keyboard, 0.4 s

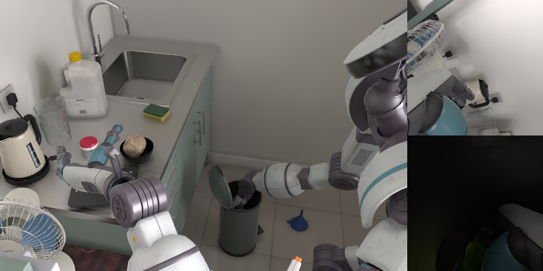R 172 1458 1181, 32 90 -30, -81 43 40, 51, tips 22 21 153, 30 92 154, 6 92 154. L -264 559 692, -13 0 99, 91 -39 12, 119, tips 21 13 152, 30 -130 154, 6 -130 154. Camera 1599, 0 61 79, 100 0 0

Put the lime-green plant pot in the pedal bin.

R> f2 w1 x15
